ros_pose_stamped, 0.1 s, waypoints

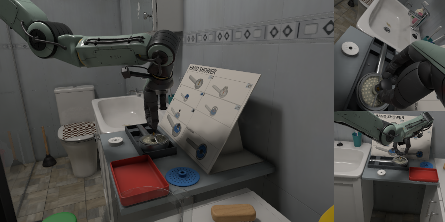R 664 14 107, 0 0 -100, -34 94 0, 22, tips 19 34 149, 30 76 150, 7 74 149, -13 51 67. Base. Camera 826 -662 342, -16 95 -28, 99 16 -2
pose: {position: {x: 0.6644, y: 0.0140, z: 0.1068}, orientation: {x: -0.173, y: 0.985, z: -0.001, w: 0.000}}
gripper: {position: 0.0217}
thumb: {thumb_x: 0.0190, thumb_y: 0.0342, thumb_z: 0.1488}
index: {index_x: 0.0305, index_y: 0.0756, index_z: 0.1504}
middle: {middle_x: 0.0075, middle_y: 0.0743, middle_z: 0.1494}
ring: {ring_x: -0.0134, ring_y: 0.0514, ring_z: 0.0674}
base: {forward: 0.0000, left: 0.0000, turn_left: 0.000}

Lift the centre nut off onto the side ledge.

pose: {position: {x: 0.6750, y: -0.0026, z: 0.1079}, orientation: {x: -0.017, y: 1.000, z: -0.002, w: 0.000}}
gripper: {position: 0.0070}
thumb: {thumb_x: 0.0208, thumb_y: 0.0453, thumb_z: 0.1463}
index: {index_x: 0.0298, index_y: 0.0686, index_z: 0.1483}
middle: {middle_x: 0.0075, middle_y: 0.0711, middle_z: 0.1483}
ring: {ring_x: -0.0134, ring_y: 0.0514, ring_z: 0.0673}
base: {forward: -0.0005, left: 0.0000, turn_left: 0.000}
